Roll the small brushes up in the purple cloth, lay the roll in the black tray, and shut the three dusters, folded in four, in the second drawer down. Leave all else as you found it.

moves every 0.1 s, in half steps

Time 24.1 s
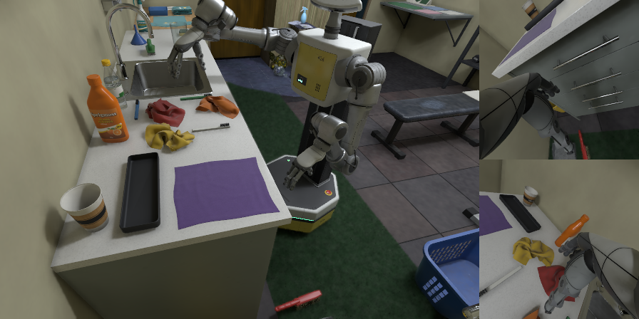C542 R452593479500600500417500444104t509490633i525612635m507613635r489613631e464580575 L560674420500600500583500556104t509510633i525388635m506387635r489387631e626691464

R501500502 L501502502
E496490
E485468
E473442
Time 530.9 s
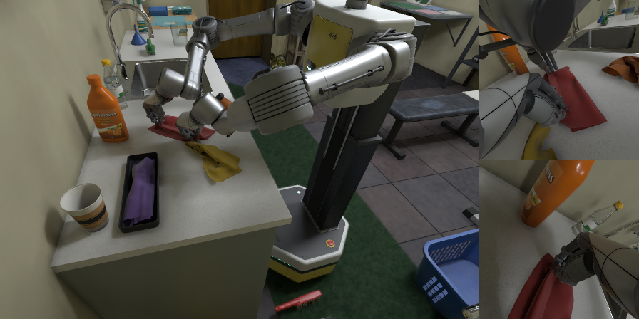C542 R420638461508598520410498543000t519551631i526561635m506556634r489555631e466571523 L458638442513593535593502462000t518453632i524439635m506441634r489444631e517553348

R502502500t500508498 Lt500490496
Rt500508498 Lt500490496
R502502500t500507497 Lt500490496
R502502502t500508496m500498499 L502500502t500490496
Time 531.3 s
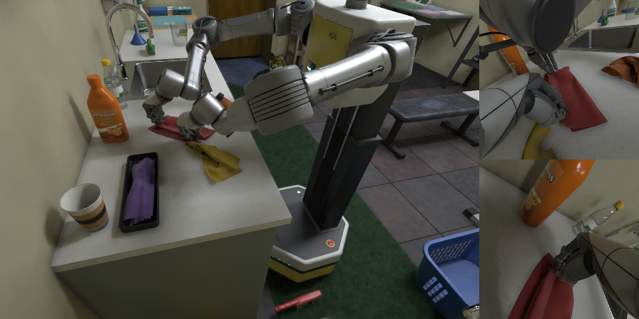C542 R419638461508598520410498543000t519551632i525560635m506556634r489555631e466571523 L458638442513593535593502462000t518453632i524439635m506441634r489444631e517553348

Rt500508496 L501500504t500490496
Rt500508496i498491497 Lt500490496
Rt500508497 Lt500490496
Rt500508497 Lt500490496
Rt500508497 Lt500490496
Rt500508497 Lt500490496
Rt500508497 Lt500490496
Rt500508497 Lt500490496
Rt500508496r500499500 Lt500490496
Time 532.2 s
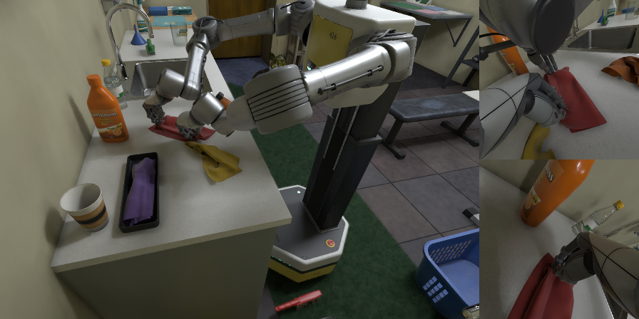C542 R419638461508598520410498543000t519551631i526560635m506556634r489554631e466571524 L458638443513593535593502462000t518453632i524439635m506441634r489444631e516553348

Rt500508496 Lt500490496
Rt500508496 Lt500490496
Rt500508497 Lt500490496
Rt499504498i498494498m500501500r500503500 L502502498t500494497i499505498m500500499r500497501
R500500498t498491501i500503499m500509501r500511501 L501502496t498506501i500497500m500493501r500490501
R501500496t496480502i500511500m500512501r500517500 L501502496t497516502i501490501m500487501r500485500
R501500496498500502500t496478503i500513501m500516502r500513500 L501502496t497519502i501488501m500486501r500490499
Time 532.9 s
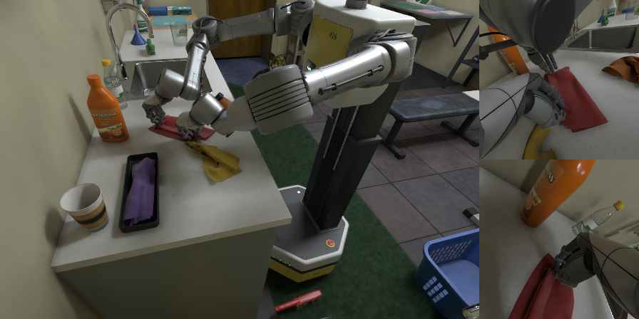C542 R419638460508598520410498543004t517543632i525563634m506563634r489564632e466571523 L458638442513593535593502462008t517459633i524435635m506435635r489435632e517553348

R500500498m500510501r500509499 L500502498r500491500
Rr500505500 Lt499506500r500495500
hold
hold
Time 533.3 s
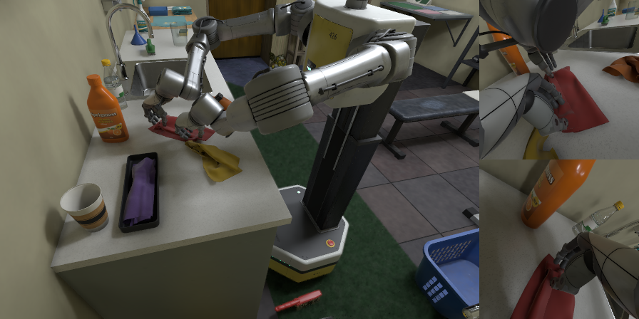C542 R419638460507598519410498543030t515527634i525573636m506573635r489574631e466571523 L457638442513593535593502462030t515473634i525427635m506426635r489426631e517553348

Rr500501500
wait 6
R502498500
hold
hold
hold
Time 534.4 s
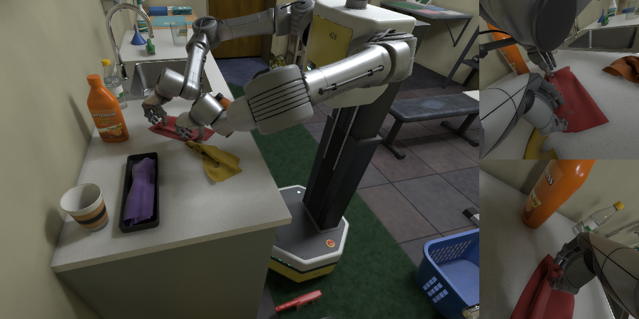C542 R419638460507598519410498543030t515527634i525573636m506573635r489574631e466571523 L457638442513593535593502462030t515473634i525427635m506426635r489426631e517553348

R502486500498500502500 L502484498496500501500
R500470500495500503500 L503468494489500504500
R500454502493496505500 L505452493484500507500e495420515
R501450506491492504500 L510446490482500509500
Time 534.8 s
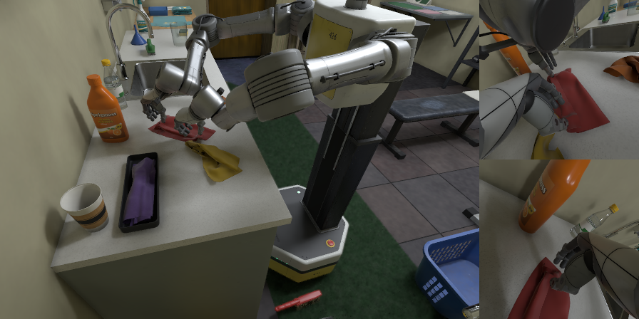C542 R418632460505599516409498542030t515527634i525573636m506573635r489574631e466569526 L457633440510595529593502462030t515473634i525427635m506426635r489426631e516544349

R501456515491482502500 L515450487484500507500
R504468523494474501500 L519462485487500506500
R506478530494468501500e509472567 L521472484489502504500
R508482532494468501500 L521476484491502504500
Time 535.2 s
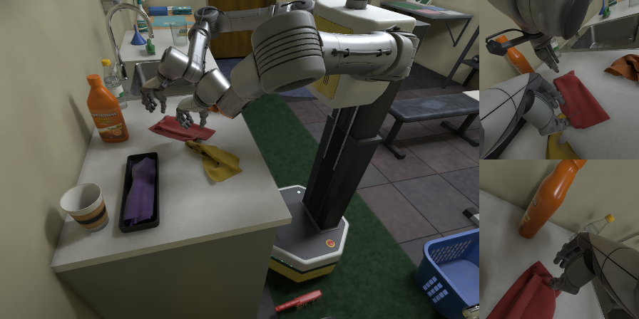C542 R419625464501599511403498526030t515527634i525573636m506573635r489574631e467564537 L461624437505598520592503462030t515473634i525427635m506426635r489426631e518533349

R508482532494468501500 L523476484491502504500
R510484532494468501500 L525478485491502504500
R510482532493468503500 L524476482489502506500
R510482534493468503500 L524476482489502506500
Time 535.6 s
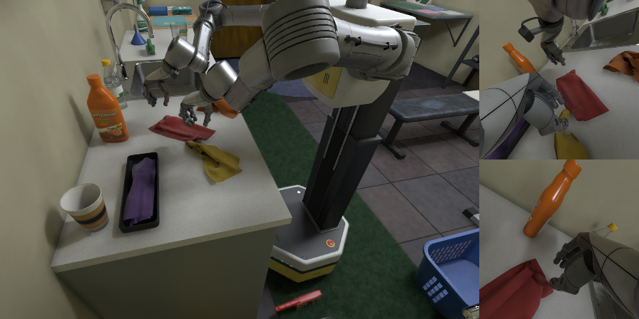C542 R420621470498600507400497503030t515527634i525573636m506573635r489574631e471560552 L465619433502599513592504460030t515473634i525427635m506426635r489426631e521526347

R508484534494468501500 L523476484491502504500e516456501
R508484534494468501500 L525476485491502504500e518456501
R508482532494468501500 L523478484491502504500e518458499
R508484532494470501500 L521478484491502504500
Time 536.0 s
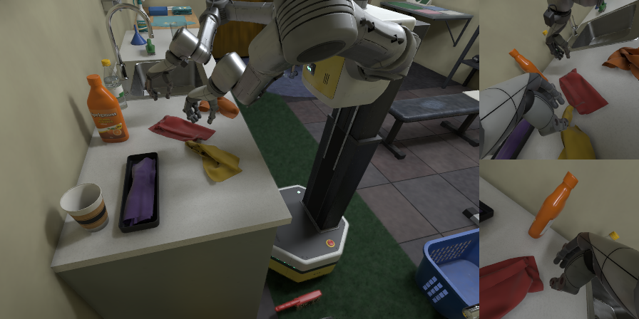C542 R421617477495600502402496479030t515527634i525573636m506573635r489574631e477556566 L469613430498600507591505459030t515473634i525427635m506426635r489426631e525519346

R505486527494476501500 L519482485491502504500
R504490519496482501500 L516488489493502503500
R504496509498490500500 L509494494
hold
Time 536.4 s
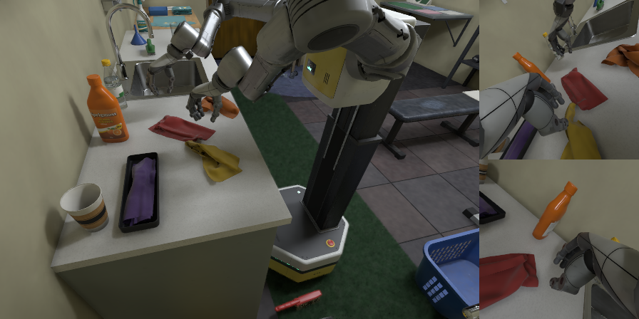C542 R422615481495600499406495466030t515527634i525573636m506573635r489574631e482554573 L472610427496600503591505458030t515473634i525427635m506426635r489426631e528515346

hold
hold
R502500500
hold
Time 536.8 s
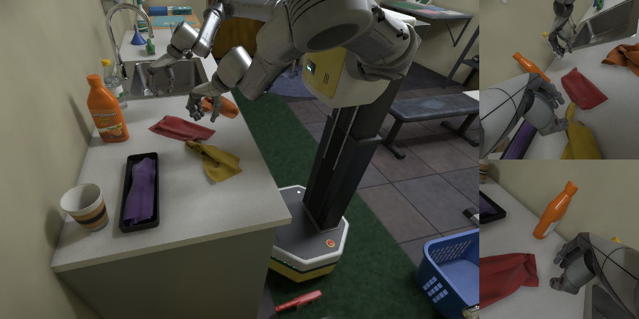C542 R422615481495600499406495466030t515527634i525573636m506573635r489574631e482554573 L472610427496600502590505458030t515473634i525427635m506426635r489426631e528515346

L504500499
hold
hold
hold
R503504494500494500500t500499500i500502500m500501500r500501500 L504502489500502500500
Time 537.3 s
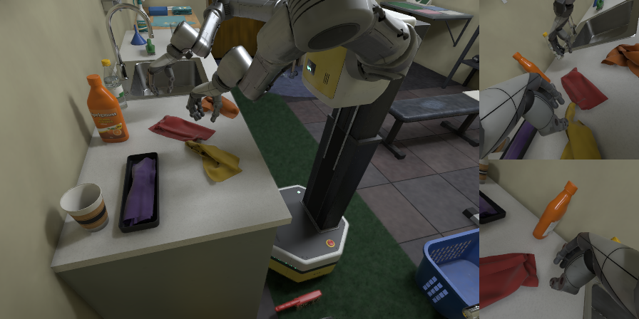C542 R422615481495600499406495466030t515527634i525573636m506573635r489574631e482554573 L472610427496600502590505458030t515473634i525427635m506426635r489426631e528515346

R502508490500486500500e497496495 L506504479500504502500
R501514486500478500500m500501500e497496495 L508504467500508502500
R501516484500474500500e494496497 L510506457500508500500
R501516482500470500500 L509504453500510500500
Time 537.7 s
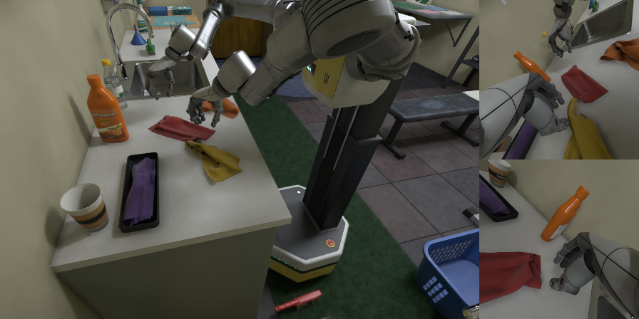C542 R421618479496600498413495451032t515527634i525575636m506574635r489575631e482554573 L473611420495600502588505453030t515473634i525427635m506426635r489426631e533516341

R501516482500470500500 L509504453500510500500
R501518482500470498500 L509506453500510500500
R499518484500470498500 L509506453500510500500
R501518482500470500500 L509506455500510500500
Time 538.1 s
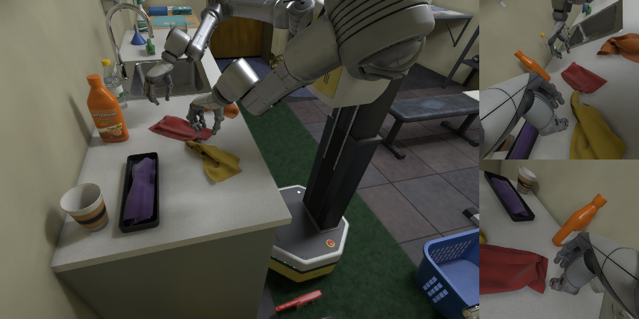C542 R421622475497600498426497433032t515527634i525575636m506574635r489575631e481553571 L475611410495600503584506446030t515473634i525427635m506426635r489426631e540516334

R501518482500470500500 L509506453500510500500
R501516482500470500500 L509504455500510500500
R501516484500470500500 L509504455500510500500
R501518484500470498500 L509506455500510500500
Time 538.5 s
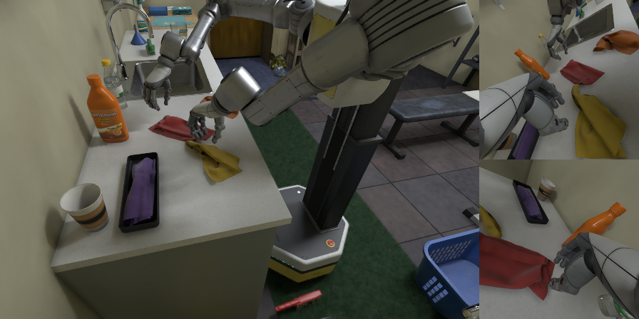C542 R421625471498600498443497418032t515527634i525575636m506575635r489575631e479552568 L476612401495600503580506440030t515473634i525427635m506426635r489426631e547515330

R501520484500470498500 L509506453500510500500
R501526484500472500500e482488468 L509506455500510500500e515488499
R502536488500476500500 L508508457498510500500e514480503
R502550492500486500500 L506512456498512500500
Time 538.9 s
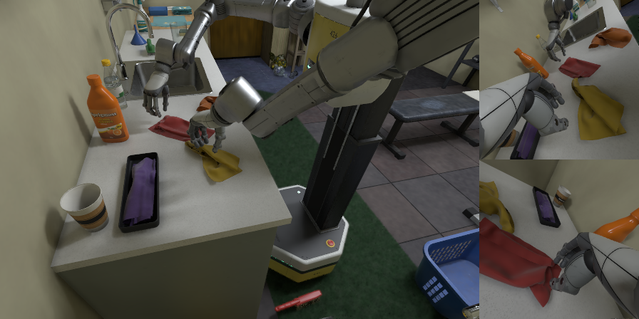C542 R421631468499600498459498409032t515527634i525575636m506575635r489575631e476551563 L477613391495600503575506434030t515473634i525427635m506426635r489426631e552514328

R502562498 L506512458500512498500
R502554500 L505510466500510498500
R504542501 L505510476500508500500
R502524500
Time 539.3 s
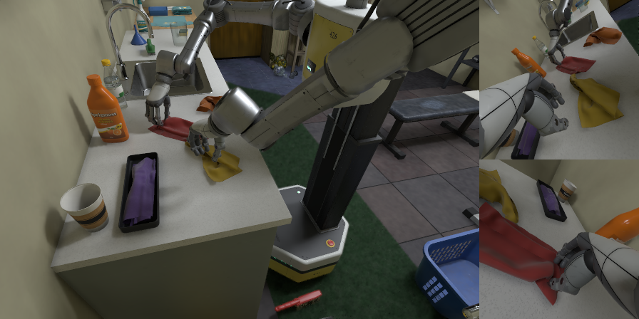C542 R421642468499600498460498408032t515527634i525575636m506575635r489575631e475558561 L478615385496600504570506429030t515473634i525427635m506426635r489426631e554513327

hold
hold
L502502500
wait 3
Ri499500499 L502502502
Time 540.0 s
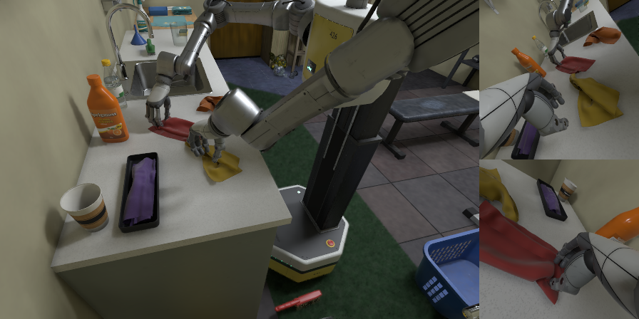C542 R420642468499600498460498408032t515527634i525575636m506575635r489575631e475558561 L478615384496600504570506429030t515473634i525427635m506426635r489426631e554513327

hold
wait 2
Ri501500501 L502502500
R504502499
R502506500
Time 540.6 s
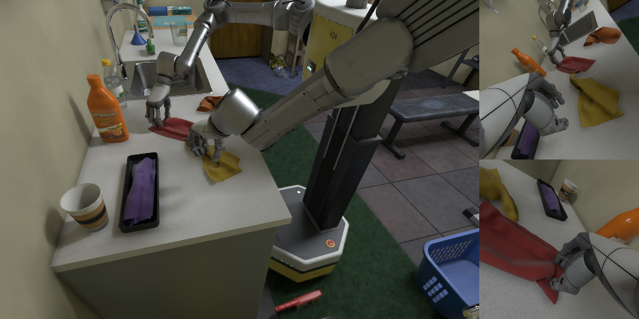C542 R421642468499600498460498408032t515527634i525574636m506575635r489575631e475559561 L478615385496600504570506429030t515473634i525427635m506426635r489426631e554513327

R502508500
R504508501
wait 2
Ri500501500
hold
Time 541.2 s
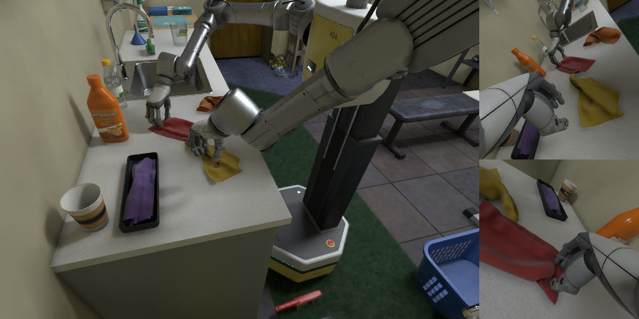C542 R421643468499600497460497408032t515527634i525574635m506575635r489575631e475559560 L478615385496600504570506429030t515473634i525427635m506426635r489426631e554513327

Ri500502500
hold
Rt500503500i500499500m500498500r500498500
Rt500504499i500499500m500499500r500495500
R502508500t501511498i500496499m500497499r500494500
Rt501516496i499492499m500496499
R504506503t501515495i499491498m500495498
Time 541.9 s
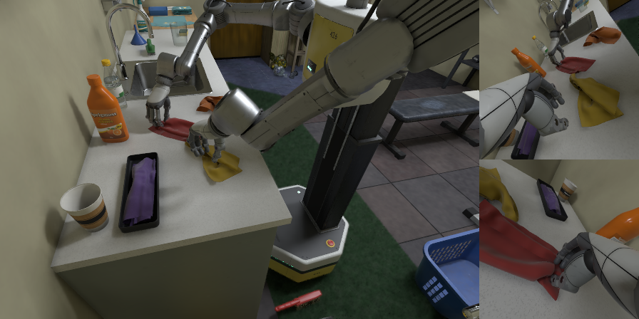C542 R420643467499600497460497408018t516537633i525571634m506571635r489569631e474559560 L478615385496600504570506429030t515473634i525427635m506426635r489426631e554513327

Rt500510497m500496499r500498500
R503508505t499506498i500495499m500497499r500497500
Rt499503500m500498500r500498500
Rt499503500i500497500m500498500r500498500
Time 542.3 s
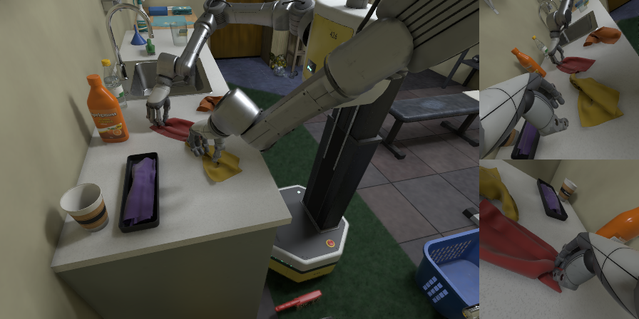C542 R420643468499600497460497408004t518546630i524565633m506567634r489567631e475559560 L478615385496600504570506429030t515473634i525427635m506426635r489426631e554513327

R504508503t499503499i500497499m500498500r500498500
Rt499504499i500496499m500497500r500497500
Rt499504499
R504508503t499504499i499496500
Rt499505499m500498500r500499500
R504510503t499505498i499495499r500499500
